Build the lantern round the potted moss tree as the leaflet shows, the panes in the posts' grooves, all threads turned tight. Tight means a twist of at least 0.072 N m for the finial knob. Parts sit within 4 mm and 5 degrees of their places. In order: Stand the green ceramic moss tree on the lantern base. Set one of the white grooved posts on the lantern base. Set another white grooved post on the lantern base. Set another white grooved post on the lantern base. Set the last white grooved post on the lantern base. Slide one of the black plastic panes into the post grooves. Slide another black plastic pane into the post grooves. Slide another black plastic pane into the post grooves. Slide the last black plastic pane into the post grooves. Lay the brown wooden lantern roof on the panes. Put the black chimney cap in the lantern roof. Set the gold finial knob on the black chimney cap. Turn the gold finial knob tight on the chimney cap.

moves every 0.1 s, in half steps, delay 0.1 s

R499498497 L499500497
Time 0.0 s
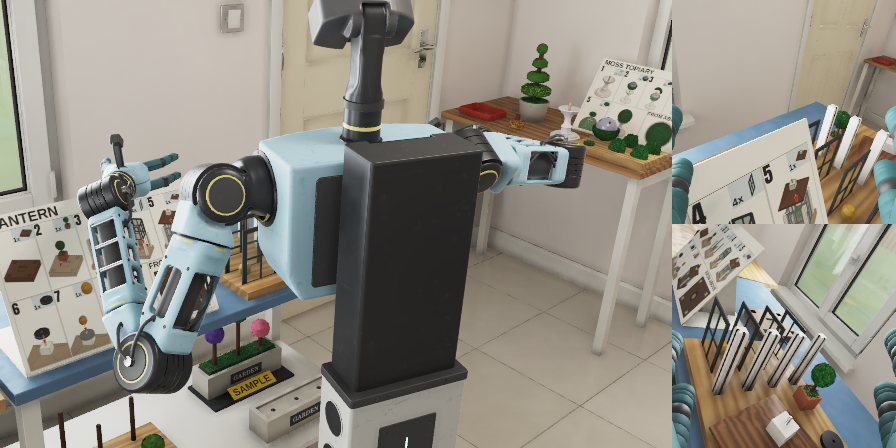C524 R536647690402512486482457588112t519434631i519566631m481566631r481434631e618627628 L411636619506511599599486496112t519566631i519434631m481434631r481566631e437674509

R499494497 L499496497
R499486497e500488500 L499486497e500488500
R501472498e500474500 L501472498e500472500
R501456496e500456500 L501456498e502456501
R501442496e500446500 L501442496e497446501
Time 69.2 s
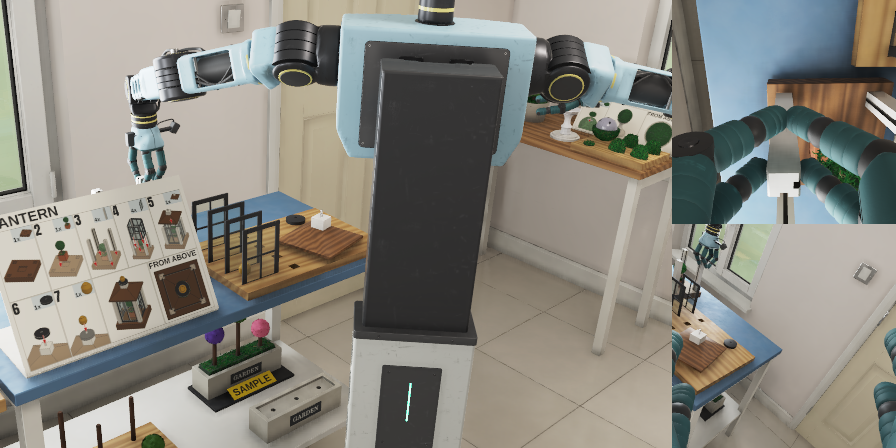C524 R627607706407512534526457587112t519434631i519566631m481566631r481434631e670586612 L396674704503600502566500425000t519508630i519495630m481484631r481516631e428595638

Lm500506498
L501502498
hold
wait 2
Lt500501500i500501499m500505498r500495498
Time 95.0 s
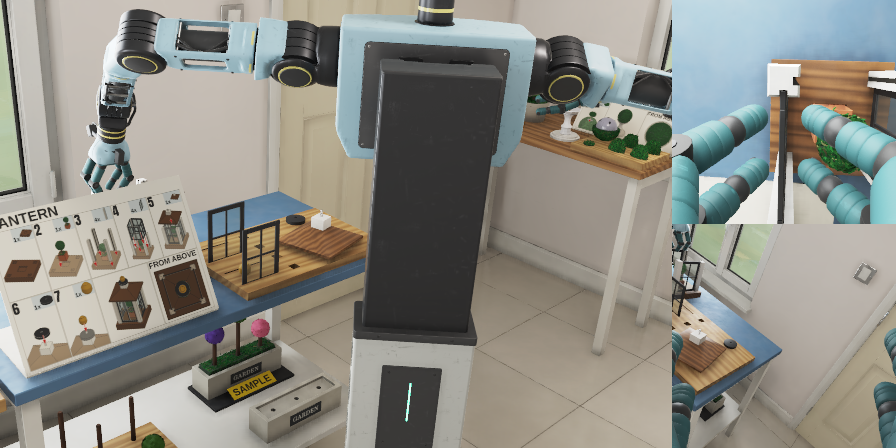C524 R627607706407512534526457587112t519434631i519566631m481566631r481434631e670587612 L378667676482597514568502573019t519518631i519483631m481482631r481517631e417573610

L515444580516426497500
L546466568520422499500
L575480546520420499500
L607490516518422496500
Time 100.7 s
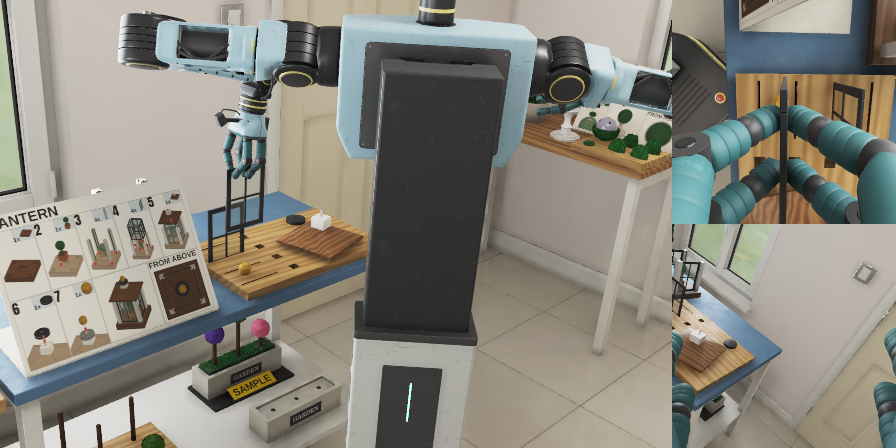C524 R627607706407512534526457587112t519434631i519566631m481566631r481434631e670587612 L451648663485598486433500574000t519507630i519493631m481493631r481507631e417572611

L387442570
L386446567
L382448566
L381448563
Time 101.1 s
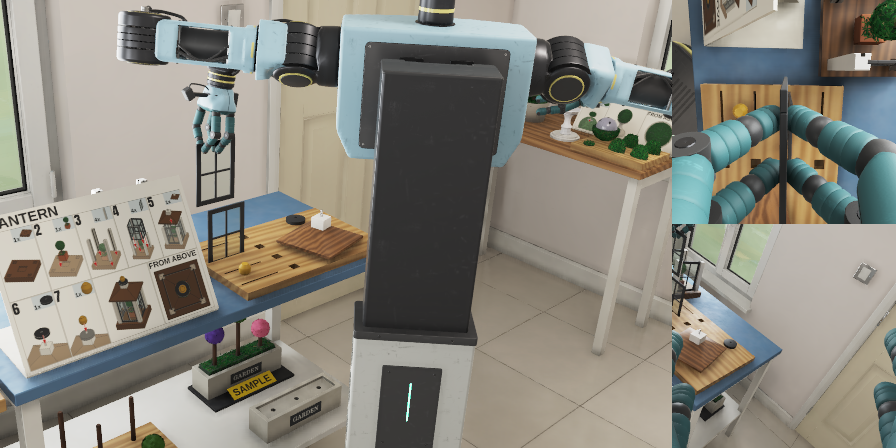C524 R627607706407512534526457587112t519434631i519566631m481566631r481434631e670587612 L433639674485598486433501574000t519507630i519493631m481493631r481507631e417571611

L380450560
L378450555
L374450548
L373448528
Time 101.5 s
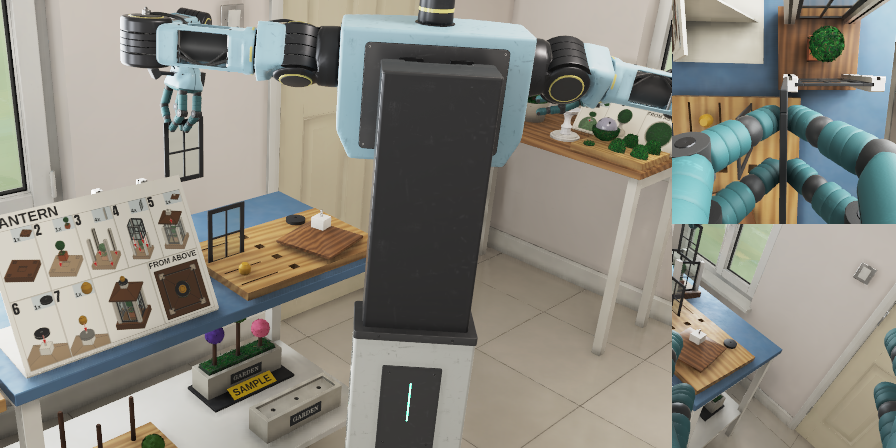C524 R627607706407512534526457587112t519434631i519566631m481566631r481434631e670587612 L413631684486598486433501574000t519507630i519493631m481493631r481507631e417574615

L378450502501498503500
L408466456
L444486414
L484522392e497450403
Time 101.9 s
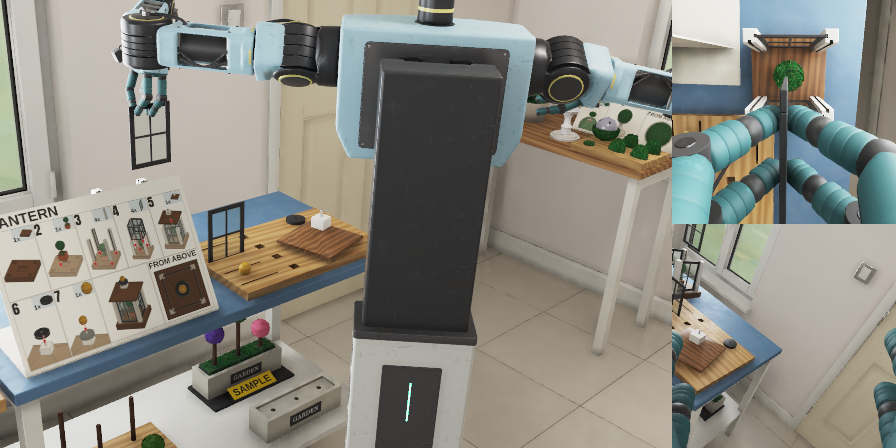C524 R627607706407513534526457587112t519434631i519566631m481566631r481434631e670587612 L397625681485598486432501574000t519507630i519493631m481493631r481507631e417571612

L510546397
L519564426
L516564457
L509546482
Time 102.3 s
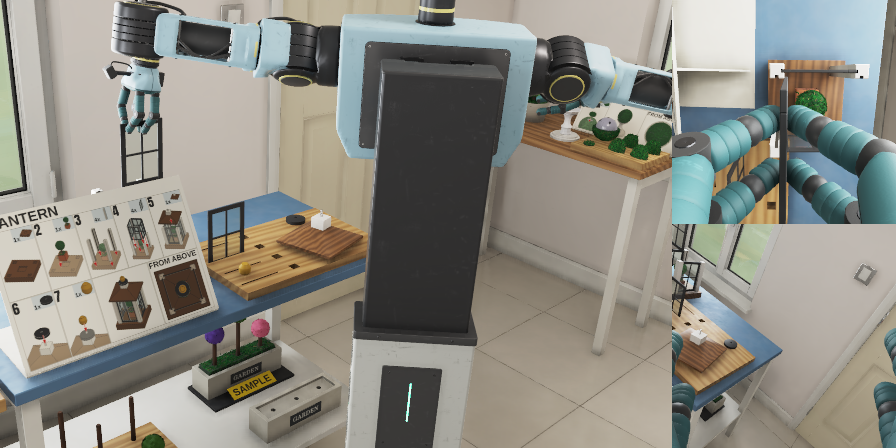C524 R627607705407512534526457587112t519434631i519566631m481566631r481434631e670587612 L398633667484598486432499574000t519507630i519493631m481493631r481507631e418565601

L503524492
hold
hold
hold
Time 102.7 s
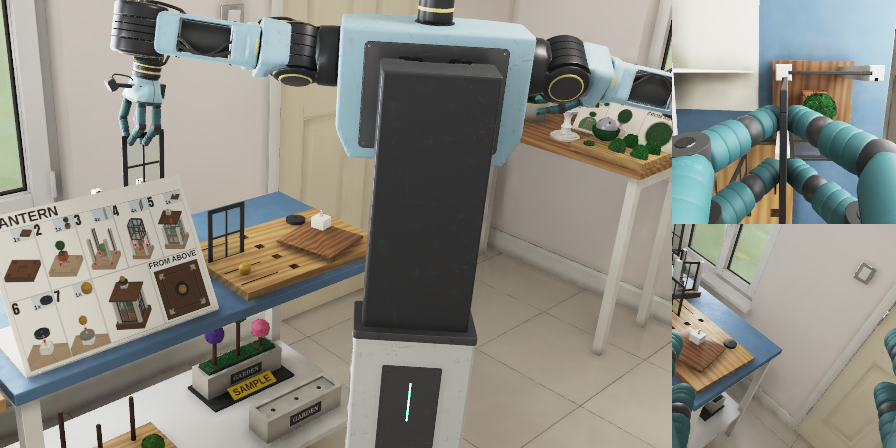C524 R627607706407512534526457587112t519434631i519566631m481566631r481434631e670587612 L399637667485598486432500574000t519507630i519493631m481493631r481507631e418565600

Lt500487494m500522486
L503500499
L504500499
L507504498
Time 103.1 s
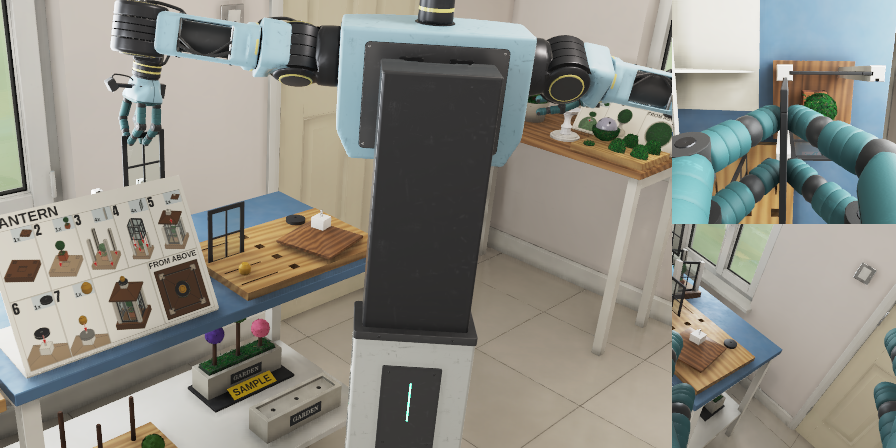C524 R627607706407512534526457587112t519434631i519566631m481566631r481434631e670587612 L399637667485598486432500574000t519507630i519493631m481493630r481507631e418565600

L505506498
L503510497
L501512498
L501514498
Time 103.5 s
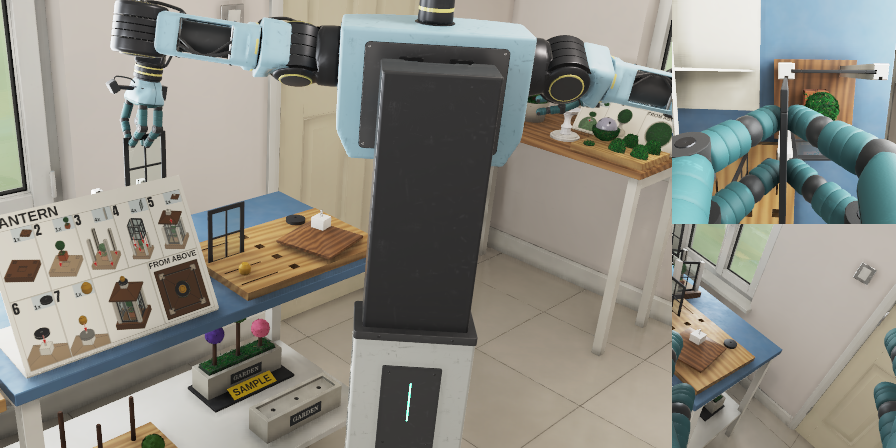C524 R627607706407512534526457587112t519434631i519566631m481566631r481434631e670587612 L400638666485598486432500574000t519507630i519493631m481493630r481507631e418565601

L501514498
L501514498
L501514498
L501516498
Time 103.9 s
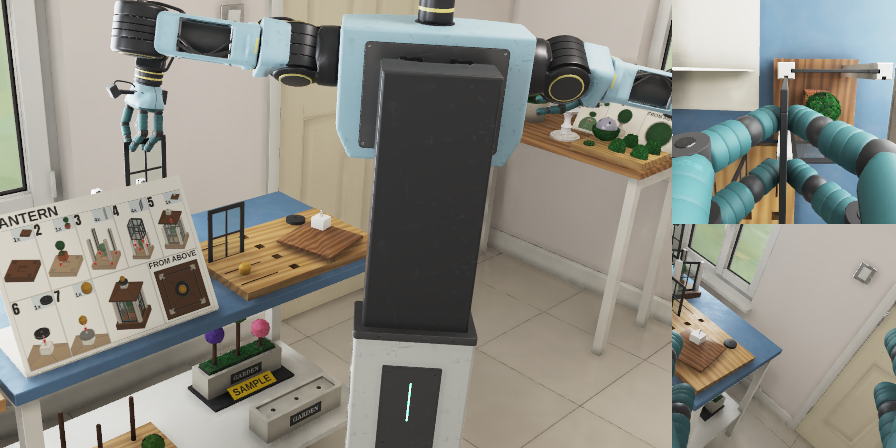C524 R627607706407512534526457587112t519434631i519566631m481566631r481434631e670587612 L400641667485598486432500574000t519507630i519493631m481493630r481507631e417566601

L501512496
hold
hold
L499500497
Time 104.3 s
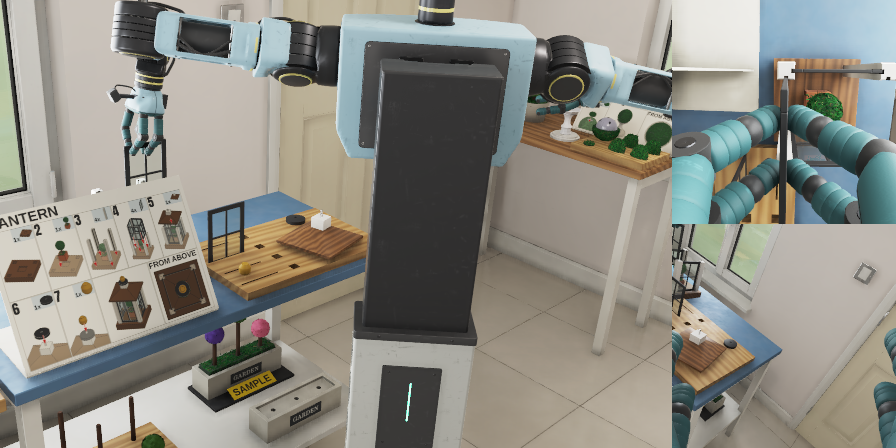C524 R627607706407512534526457587112t519434631i519566631m481566631r481434631e670587612 L400642666485598486432500574000t519507630i519493631m481493630r481507631e417566601

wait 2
L500520500501500498500
L497542501499500497500
L497564501
L498576499499502497500
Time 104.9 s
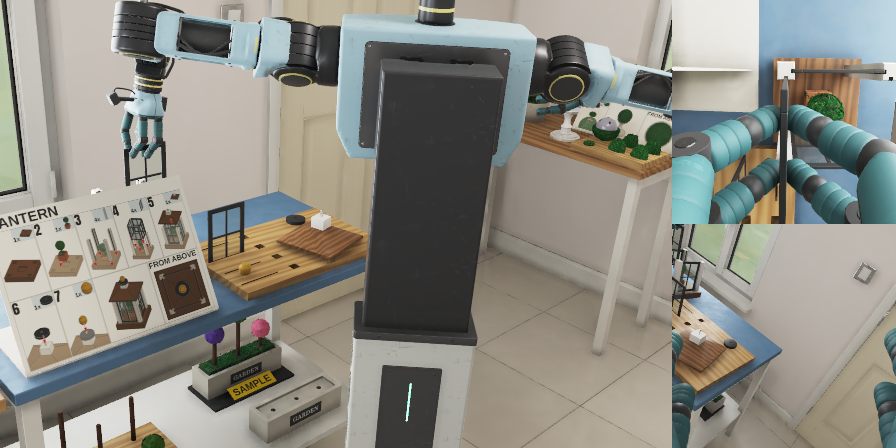C524 R627607706407512534526457587112t519434631i519566631m481566631r481434631e670587612 L399646667486598486432501574000t519507630i519493631m481493630r481507631e417567604

L498586499
L499592497
L501596498
L501594496502498501500
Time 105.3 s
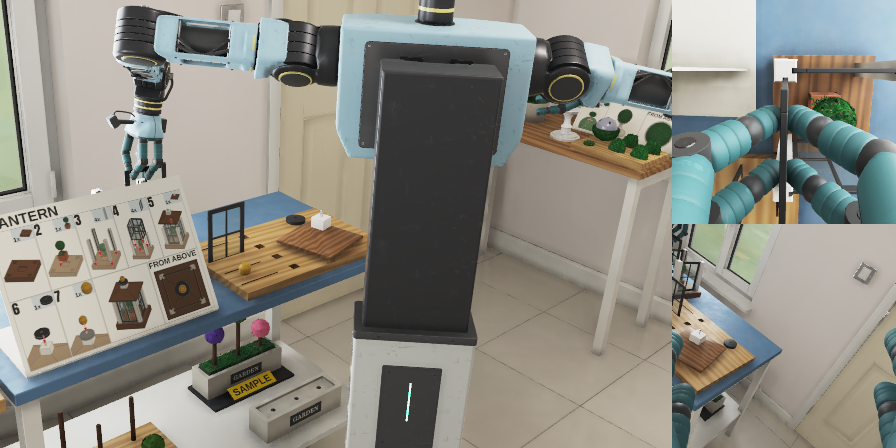C524 R627607706407512534526457587112t519434631i519566631m481566631r481434631e670587612 L399660667487598485433502574000t519507630i519493631m481493630r481507631e417572609

L501582496
L501566498
L501548498
L501534498
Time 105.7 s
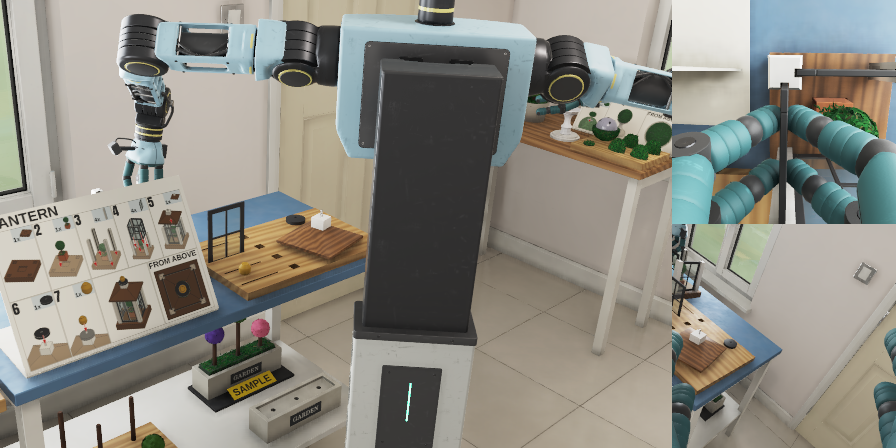C524 R627607706407513534526457587112t519434631i519566631m481566631r481434631e670587612 L399674667487598485432502573000t519507630i519493631m481493630r481507631e417576613

hold
L501508498
hold
hold
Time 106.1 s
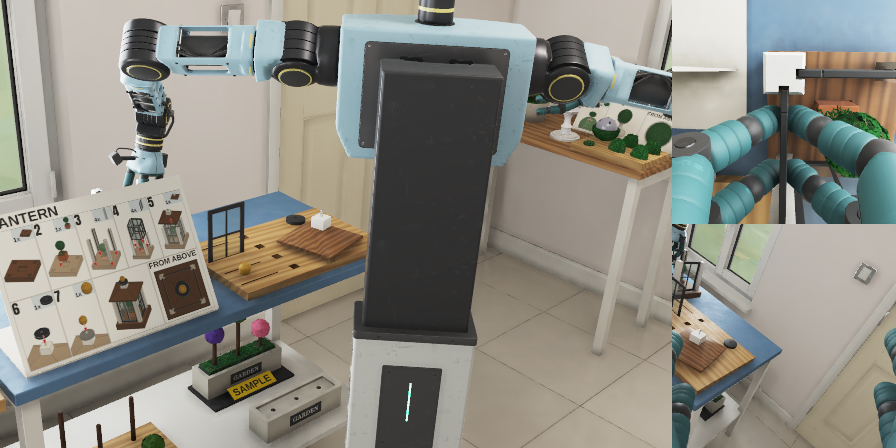C524 R627607706407512534526457587112t519434631i519566631m481566631r481434631e670587612 L399677667486598485432502573000t519507630i519493631m481493630r481507631e417577614

Lt500490496i500517491m500517491r500483490
L501500498t500497498i500506497m500506497r500494497
Lt500501500i500499500m500499500r500501500
Lt500503500i500497500m500497500r500503500
Lt500505500i500495500m500495500r500505500
Lt500508500i500493500m500493500r500508500
Lt500506500
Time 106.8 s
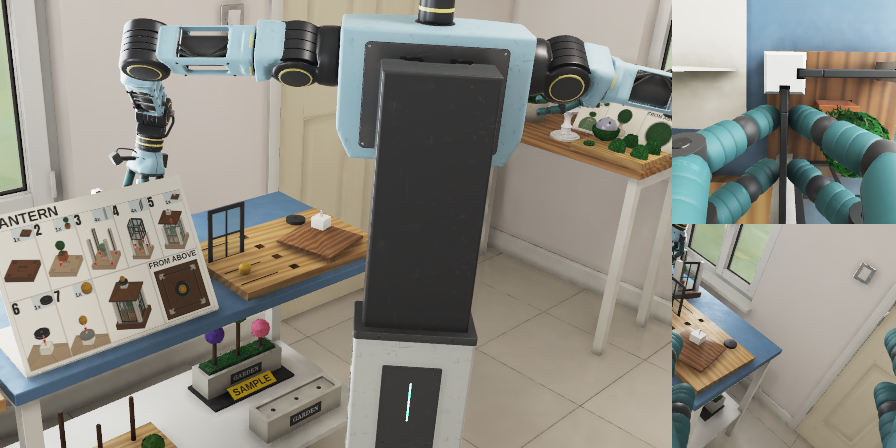C524 R627607706407512534526457587112t519434631i519566631m481566631r481434631e670587612 L399677667487598485432502573006t519511630i519489631m481489631r481511631e417577614

Lr500504500
Lm500499500
hold
hold
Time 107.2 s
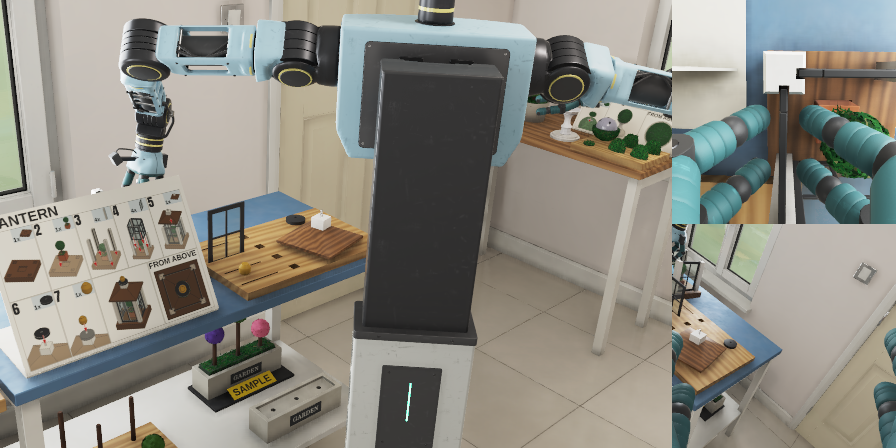C524 R627607706407512534526457587112t519434631i519566631m481566631r481434631e670587612 L399677667487598485432502573016t519516630i519484631m481484631r481516631e417577614

L501472498
L503444499t500502500i500498500m500498500r500502500
L520412503
L543396509502502501500
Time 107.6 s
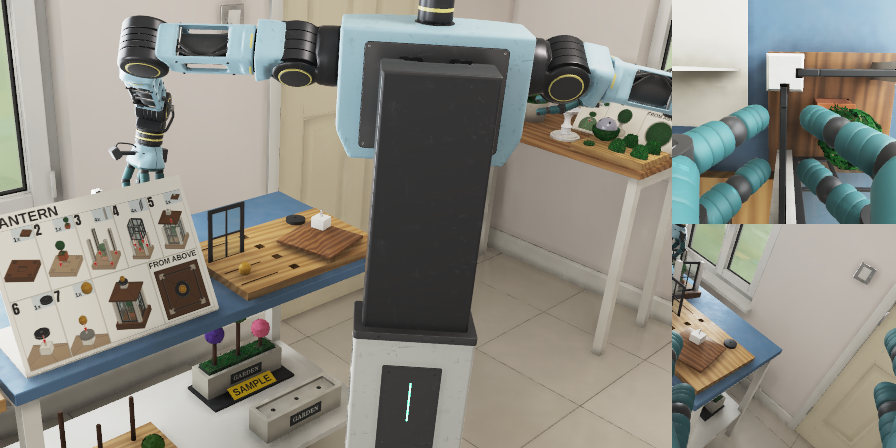C524 R627607706407512534526457587112t519434631i519566631m481566631r481434631e670587612 L400670667486598486432501573018t519518631i519483631m481483631r481517631e417574611

L577400517502502501500
L604418525504502501500
L626444533
L636468535502502501500
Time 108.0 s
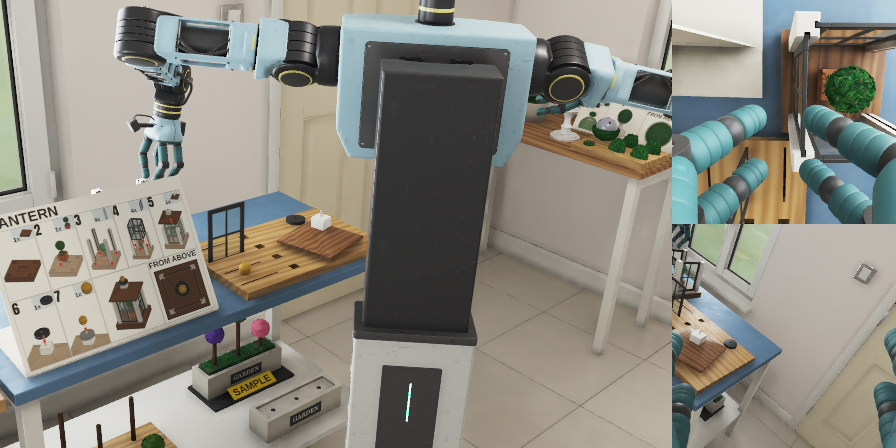C524 R627607706407512534526457587112t519434631i519566631m481566631r481434631e670587612 L414656671485598488433499574020t519518631i519482631m481482631r481518631e417570608

L640498536
L636528535498502499500
L615564529496500499500
L590588522496500499500
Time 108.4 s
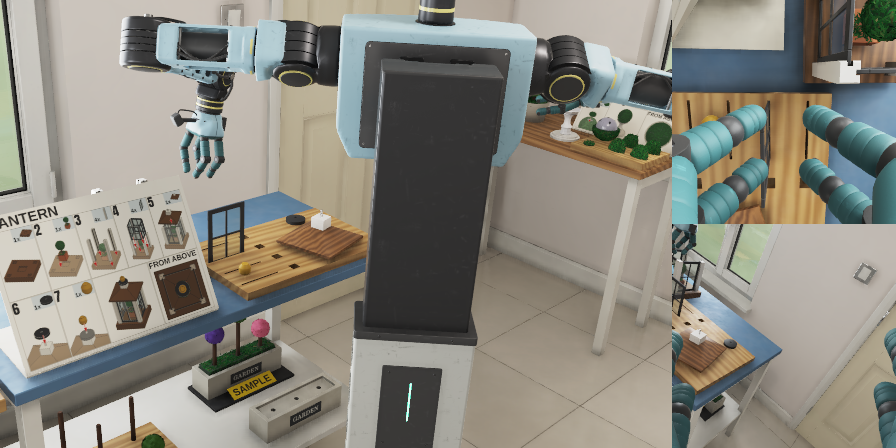C524 R627607706407512534526457587112t519434631i519566631m481566631r481434631e670587612 L435659677484598487434499575020t519518631i519482631m481482631r481518631e418577617

L557592512
L530580505
L511552498
L503526497
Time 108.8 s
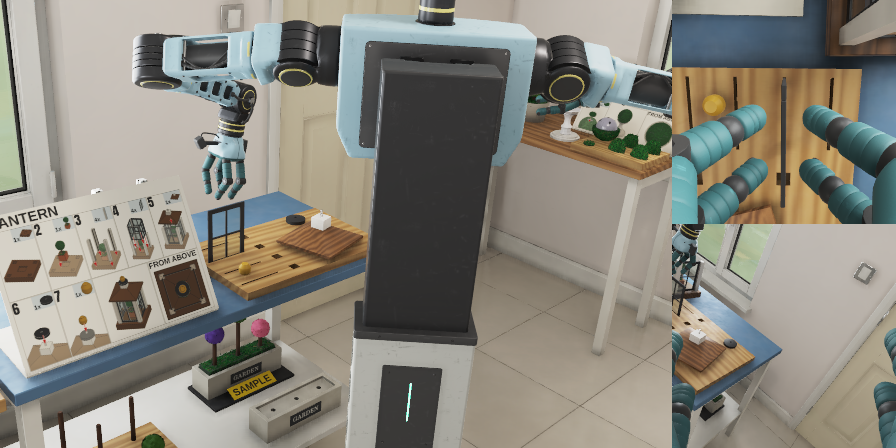C524 R627607706407512534526457587112t519434631i519566631m481566631r481434631e670587612 L443672679485598486433501575020t519518631i519482631m481482631r481518631e420586624

Le502498507
hold
hold
hold
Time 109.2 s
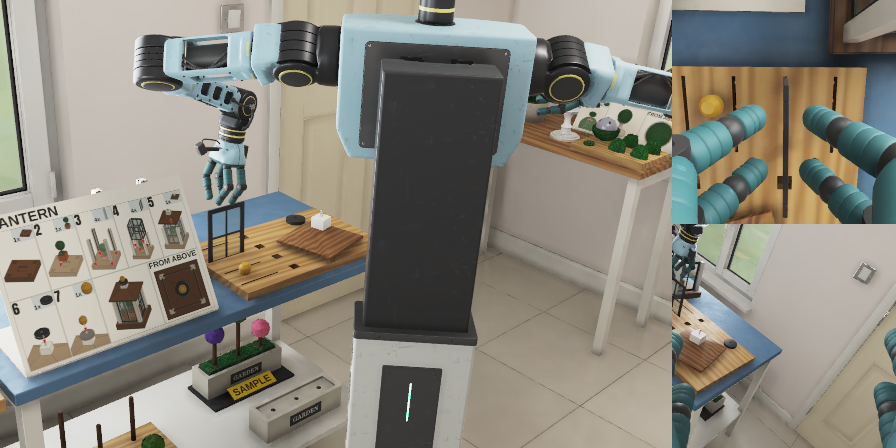C524 R627607706407512534526457587112t519434631i519566631m481566631r481434631e670587612 L443673679485598486433500575020t519518631i519482631m481482631r481518631e420585625

hold
hold
L498518499499500502500
L498538499
L498552499
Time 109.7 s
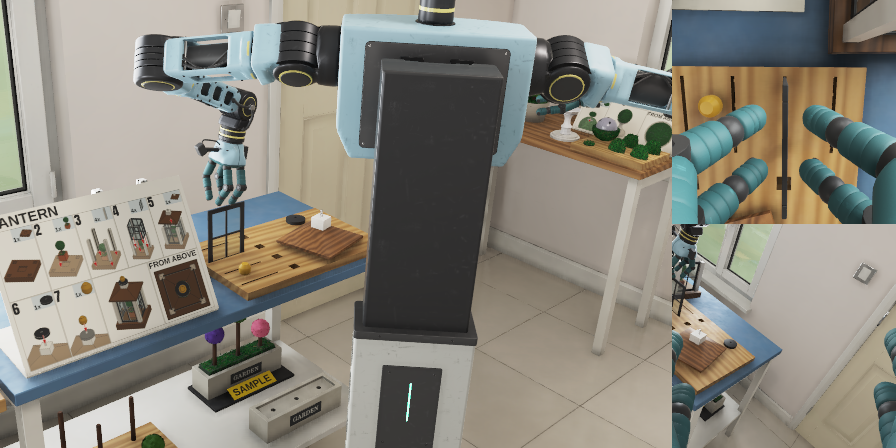C524 R627607706407512534526457587112t519434631i519566631m481566631r481434631e670587612 L443676679484598486434500575020t519518631i519482631m481482631r481518631e421586626

L498552499
L499536497
L501520498
hold
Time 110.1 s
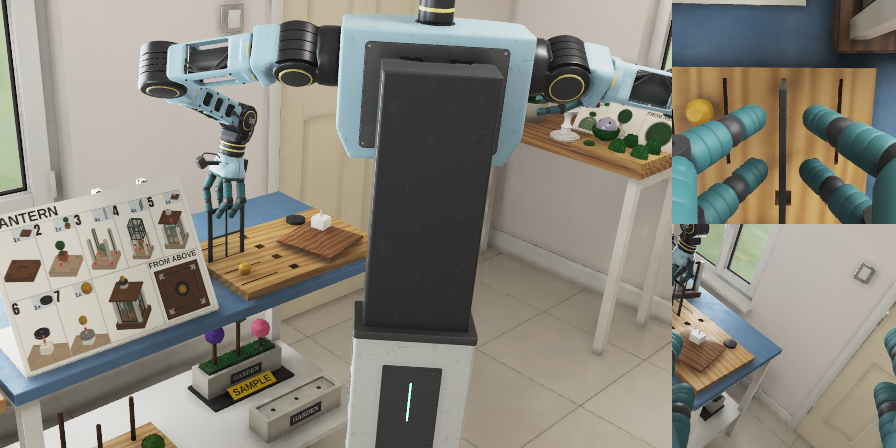C524 R627607706407512534526457587112t519434631i519566631m481566631r481434631e670587612 L442682679484598485433500575020t519518631i519482631m481482631r481518631e422589628

Lt500496500i500505500m500504500r500495500
hold
Li500505500m500504500
L499498497t500496500i500505500m500504500r500495500
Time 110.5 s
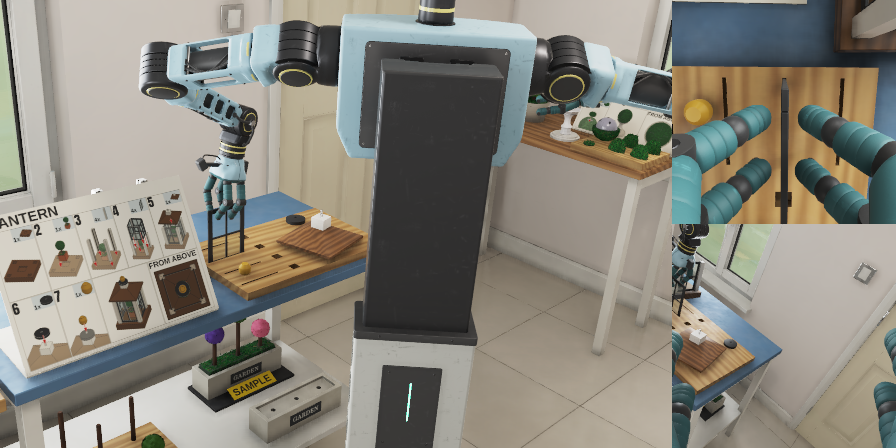C524 R627607706407512534526457587112t519434631i519566631m481566631r481434631e670587612 L443683679484598486433500575012t519515631i519486631m481485631r481514631e422590628

Li500505500m500504500r500495500
Lt500496500i500505500m500504500
Lt500496500i500505500m500504500r500495500
Li500505500m500504500r500495500
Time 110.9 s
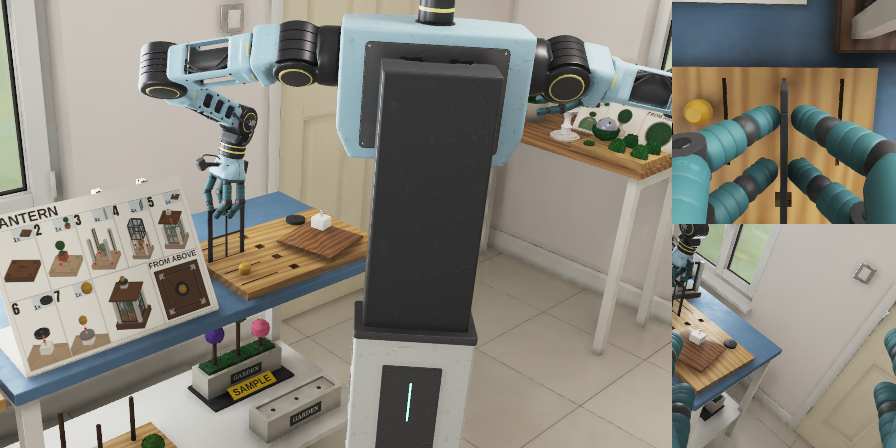C524 R627607706407512534526457587112t519434631i519566631m481566631r481434631e670587612 L442683679484598486433500575003t519510631i519491631m481490631r481509631e422589628

Lt500496500i500501500m500504500r500499500
Lt500501500i500500499m500505500r500501499
Lt500496498i500510495m500508496r500490495
Lt500490495i500519490m500516491r500481490
L499496497t500485492i500525486m500521487r500474486
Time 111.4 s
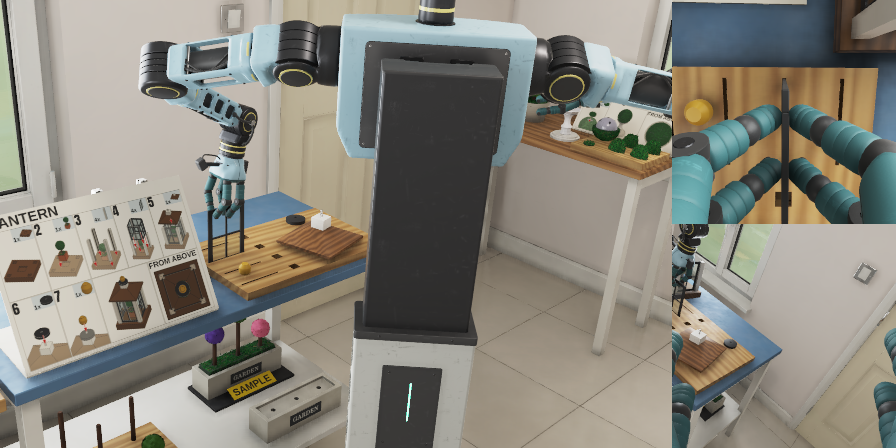C524 R627607706407512534526457587112t519434631i519566631m481566631r481434631e670587612 L442683679484598486433500575000t519509630i519493631m481493631r481509631e422589628

L501478498i500523488
L500454500
L500424500i500522487
L499400497t500487494
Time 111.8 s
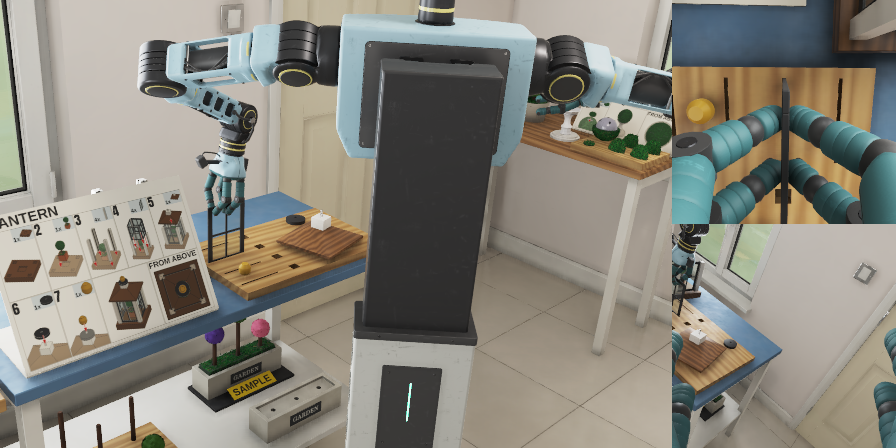C524 R627607706407512534526457587112t519434631i519566631m481566631r481434631e670587612 L443679679484598486433500575000t519508630i519494631m481493630r481507631e421587626

L496382499m500521488r500477487
L492370499
L473368503
L454372504
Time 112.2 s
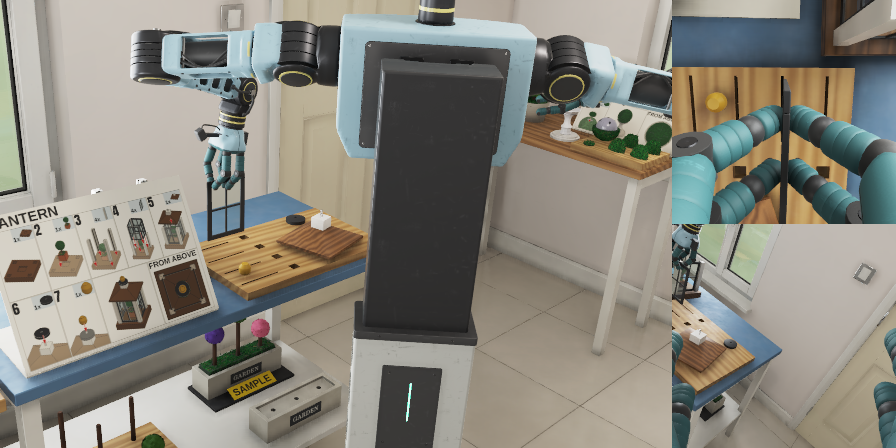C524 R627607706407512534526457587112t519434631i519566631m481566631r481434631e670587612 L442660679484598487433499575000t519508630i519494630m481493630r481507631e419580621

L431380507
L414390509
L400400512
L390410515500498500500
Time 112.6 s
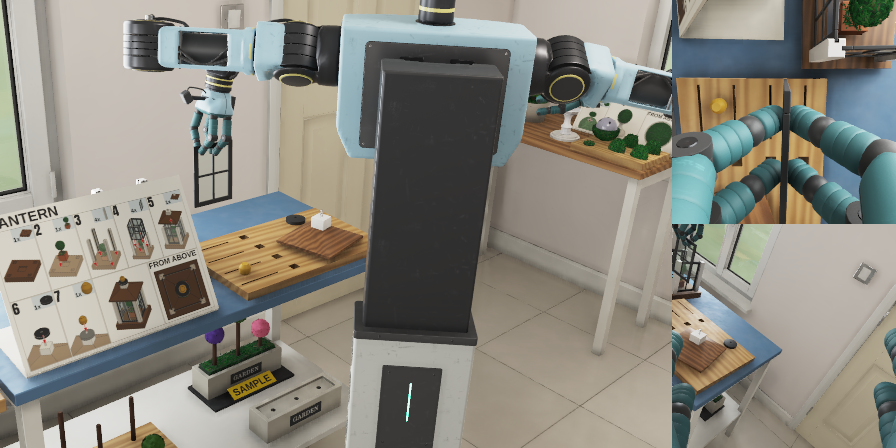C524 R627607706407512534526457587112t519434631i519566631m481566631r481434631e670587612 L431641681484598486434500575000t519508630i519494630m481493630r481507631e417574615

L382422514
L377432515
L373444515
L369454516
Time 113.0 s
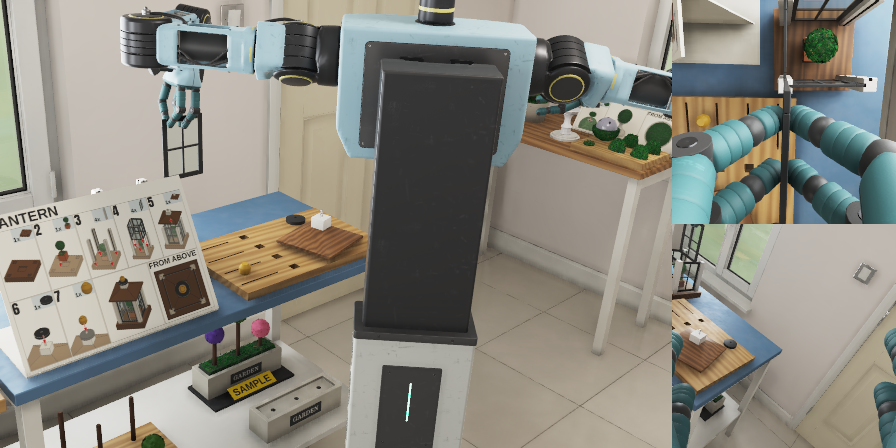C524 R627607706407512534526457587112t519434631i519566631m481566631r481434631e670587612 L412629684485598486433500574000t519508630i519494630m481493630r481507631e417573615

L365472519
L363492518
L377526515
L398554510
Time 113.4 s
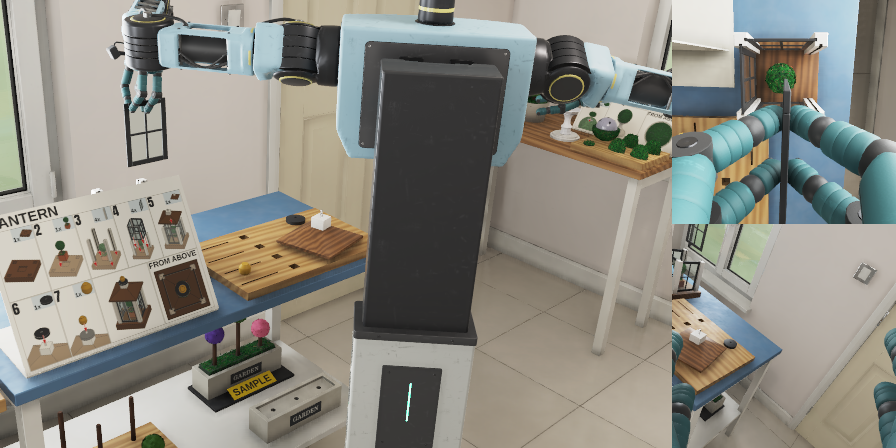C524 R627607706407512534526457587112t519434631i519566631m481566631r481434631e670587612 L391624687486598486433501574000t519508630i519494630m481493630r481507631e419576622

L432568505
L463564501
L485544499
L496524499501500503500
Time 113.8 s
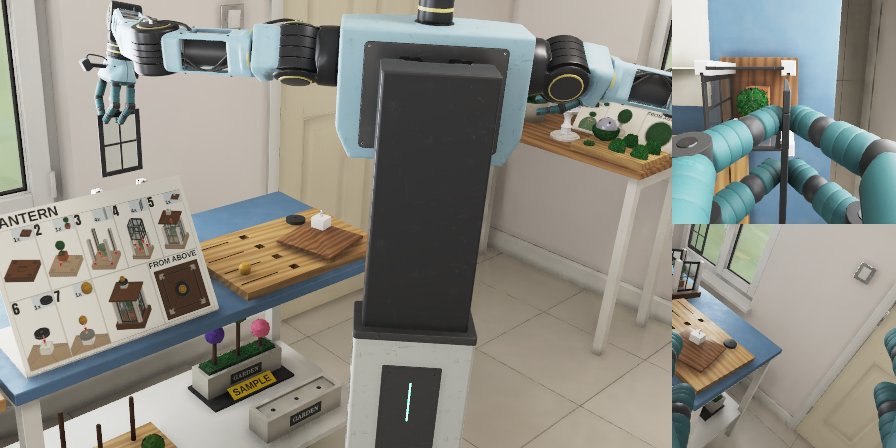C524 R627607706407513534526457587112t519434631i519566631m481566631r481434631e670587612 L380634688485598486433501574000t519508630i519494630m481493630r481507631e420579626

hold
hold
hold
hold
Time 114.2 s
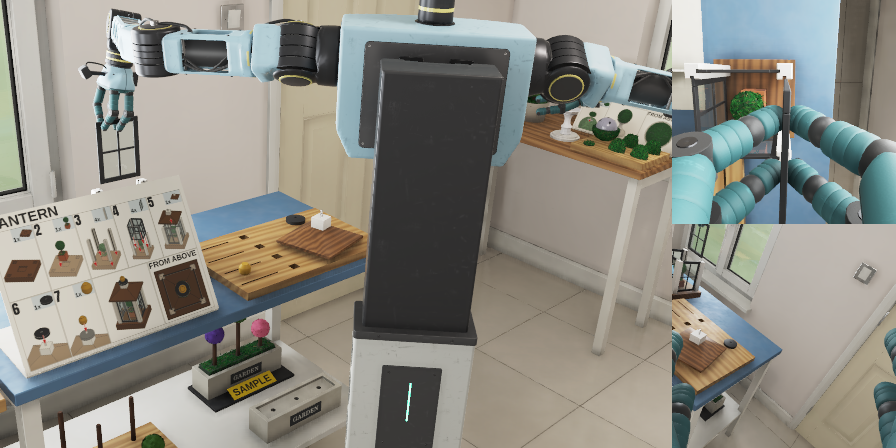C524 R627607706407512534526457587112t519434631i519566631m481566631r481434631e670587612 L379636688484598486433500574000t519508630i519494630m481493630r481507631e420579626

L499500496500498500500
L499500496500494500500
L498502493t500486493i500521488m500522487
L499506496
L499510496
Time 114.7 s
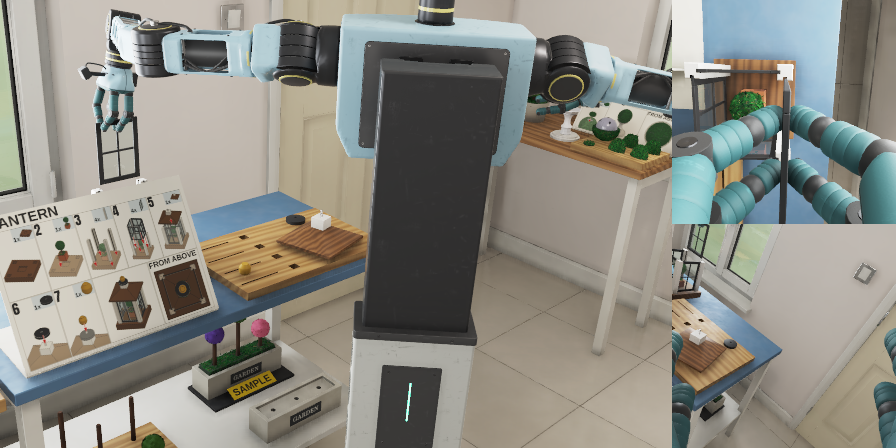C524 R627607706407512534526457587112t519434631i519566631m481566631r481434631e670587612 L379637688485598486431500572000t519508630i519494630m481493630r481507631e420579626

L501514496
L501514496
L501514498
L501514498
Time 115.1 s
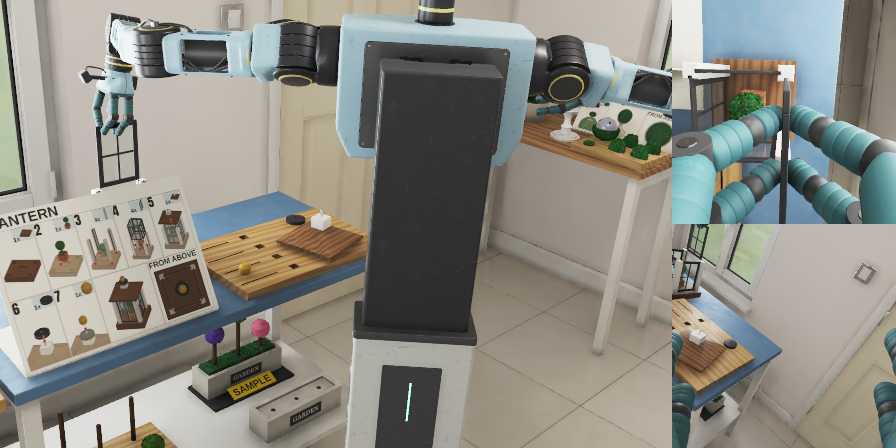C524 R627607706407512534526457587112t519434631i519566631m481566631r481434631e670587612 L379639688485598485431500572000t519508630i519494631m481493630r481507631e420580626

L501514498
L501514498
L501512496
L501508496
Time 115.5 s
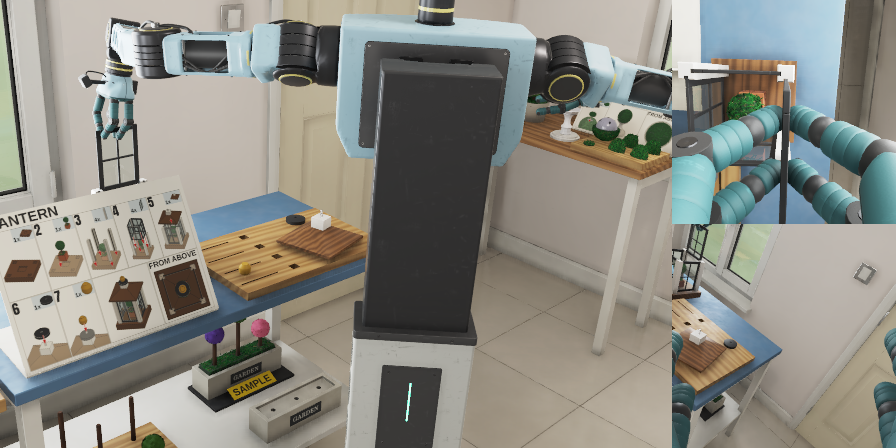C524 R627607706407512534526457587112t519434631i519566631m481566631r481434631e670587612 L379642688485598485431500572000t519508630i519494631m481493630r481507631e420581627

hold
L501500498
hold
hold
L501502498
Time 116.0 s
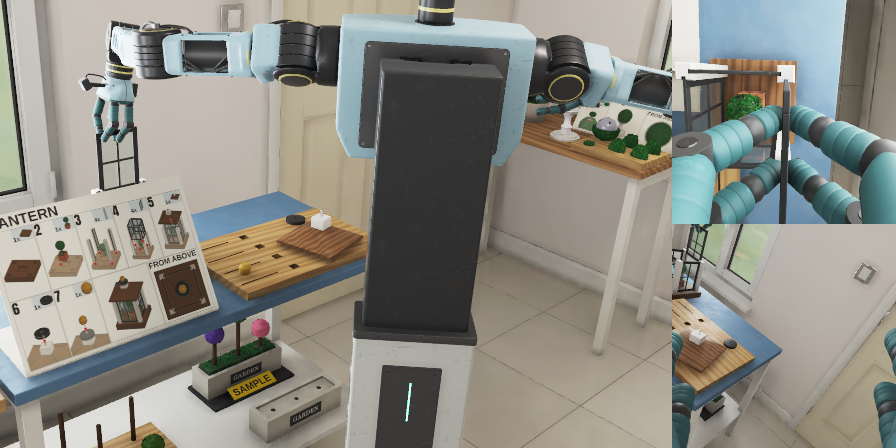C524 R627607706407512534526457587112t519434631i519566631m481566631r481434631e670587612 L379643688485598485431500572000t519508630i519494631m481493630r481507631e420581627

L503520499
L503540499
L503562499e505514515
L503576499e508520520
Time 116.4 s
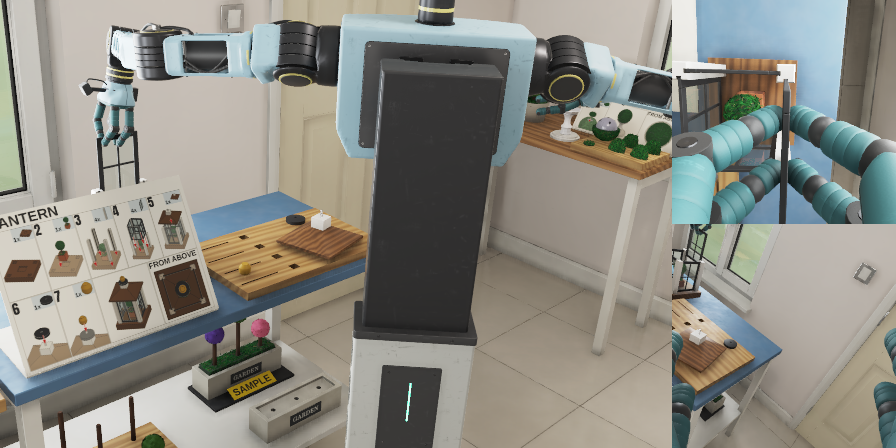C524 R627607706407512534526457587112t519434631i519566631m481566631r481434631e670587612 L379648688485598485431500572000t519508630i519494631m481493630r481507631e421582628

L501584498e509526527
L501590498
L501594498
L501594498500500500500
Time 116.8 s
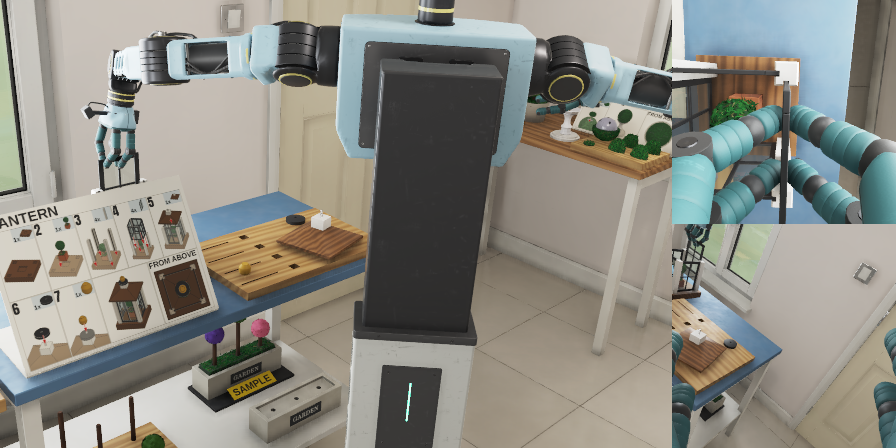C524 R627607706407513534526457587112t519434631i519566631m481566631r481434631e670587612 L379662688485598485431500572000t519508630i519494631m481493630r481507631e423587632

L501582496
L501566496
L501546496
L503532499
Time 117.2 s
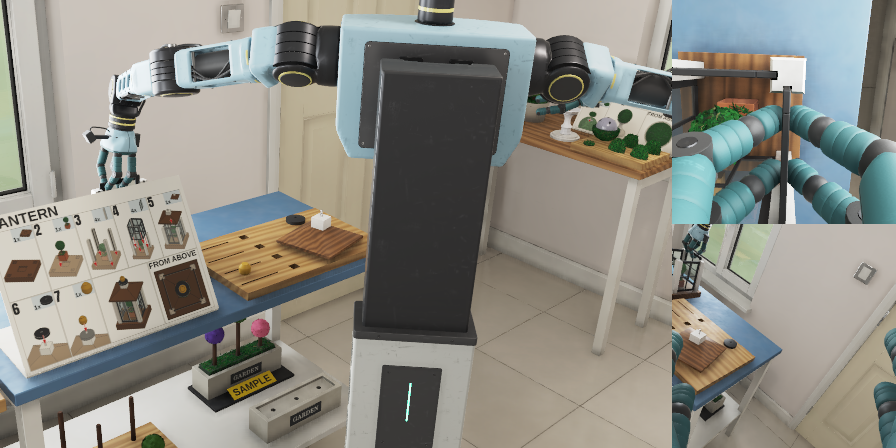C524 R627607706407513534526457587112t519434631i519566631m481566631r481434631e670587612 L379674688486598485431501572000t519508630i519494631m481493630r481507631e427593636

hold
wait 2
L501500498
hold
hold
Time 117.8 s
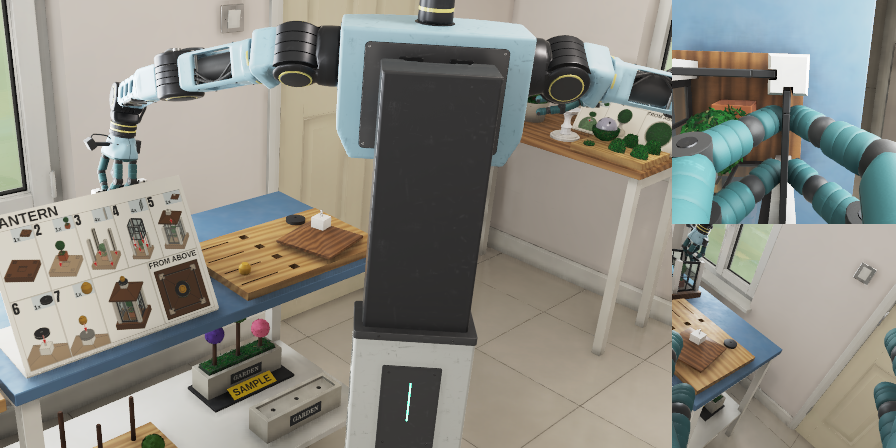C524 R627607706407512534526457587112t519434631i519566631m481566631r481434631e670587612 L379677688485598485431501572000t519508630i519494630m481493630r481507631e428594637

hold
Lt500493497i500511495m500512494r500488495
Lt500499500i500499500m500501500r500501500
Lt500502500i500498500m500498500r500502500
Lt500504500i500496500m500496500r500504500
Lt500507500i500493500m500493500r500507500
Lt500507501i500492500m500493500r500507500
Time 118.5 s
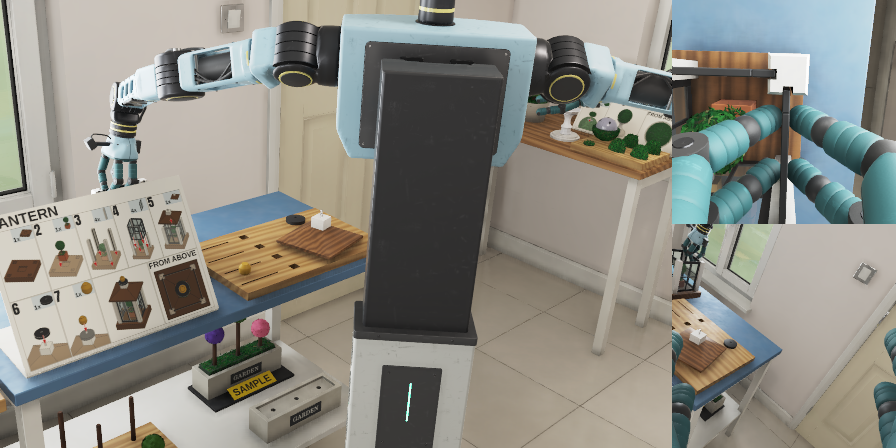C524 R627607706407512534526457587112t519434631i519566631m481566631r481434631e670587612 L379677688485598485431501572004t519511630i519491631m481490631r481510631e428594638

Lt500504501i500494500m500495500r500505500
Li500497500
hold
hold
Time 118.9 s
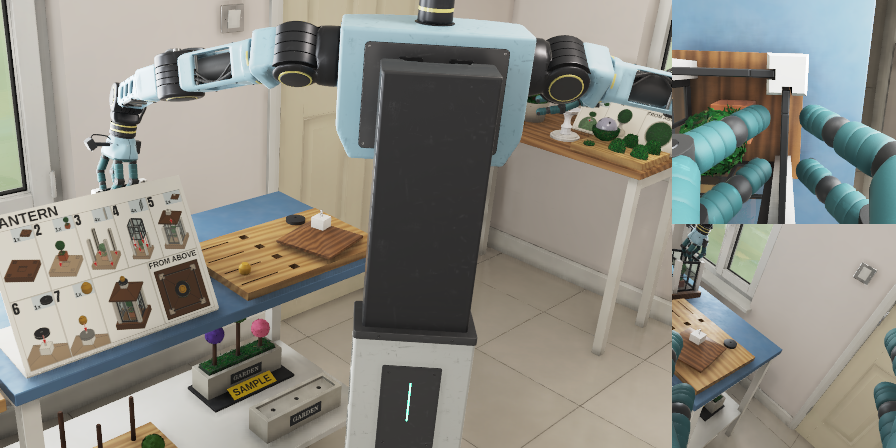C524 R627607706407512534526457587112t519434631i519566631m481566631r481434631e670587612 L379677688485598485431501572016t519516631i519484631m481484631r481516631e428594637

L501472498
L505448498502498501500t500506500i500494500m500494500r500506500
L529426502506498500500t500517500i500483500m500483500r500517500
L562422506511496498500
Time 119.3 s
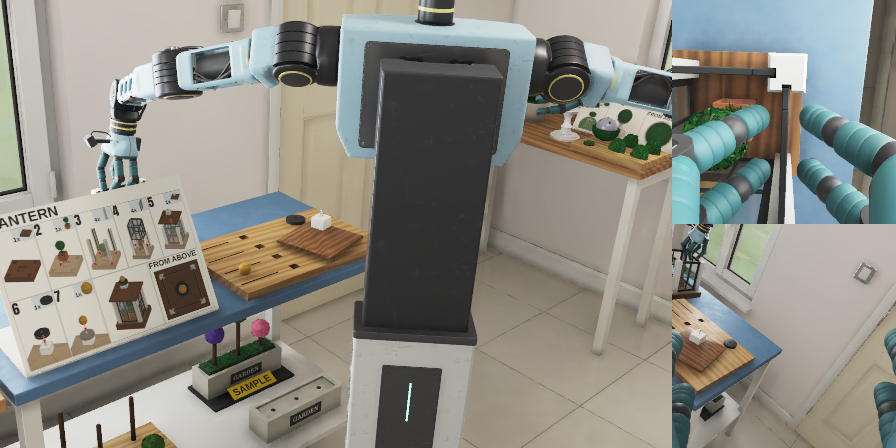C524 R627607706407512534526457587112t519434631i519566631m481566631r481434631e670587612 L380672688485598485430500572021t519519631i519482631m481482631r481518631e424590633

L597438508518496496500m500488500
L624458511525494496500
L640478513530494498500
L648490514534494500500
